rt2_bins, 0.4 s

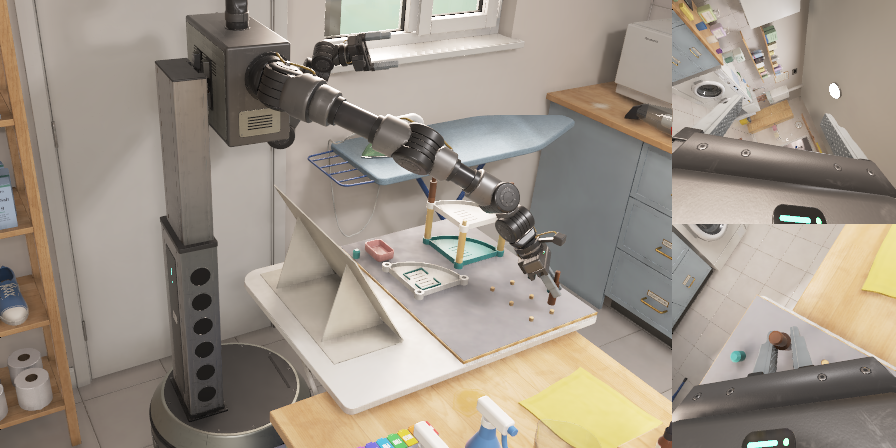R 608 -778 981, 44 -43 -79, -70 -72 0, 19. L 522 -29 1397, 76 -62 20, -46 -29 84, 110. Base. Camera -622 -1909 2010, 41 77 -48, 89 -44 4

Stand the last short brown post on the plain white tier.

0 112 176 167 128 128 128 255 128 128 128 128 128 128 0 128 128 128
